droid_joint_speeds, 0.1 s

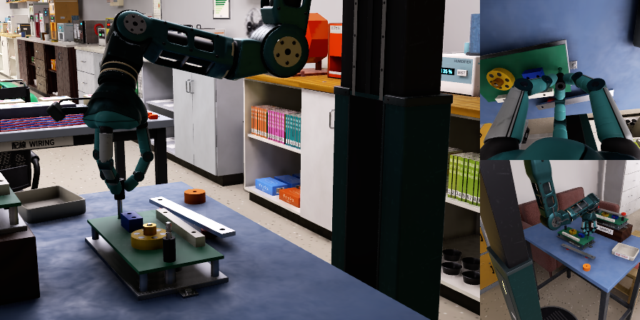R joints 5 1 103 34 -82 124, 427 31 938, 0 1 -100, -60 -80 -1, 11, tips 0 -14 153, 13 7 152, -12 7 152. Torso joints 843. Base. Camera 681 1061 1202, -40 -89 -21, -91 41 -1

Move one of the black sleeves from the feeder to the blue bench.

[0.01, 0.07, 0.34, -0.01, -0.35, 0.22, 1.00, 0.000, 0.000, 0.000, 0.000, 0.000, 0.000, 0.000, 0.000, 0.000, 0.000, 0.000, 0.000, 0.00]
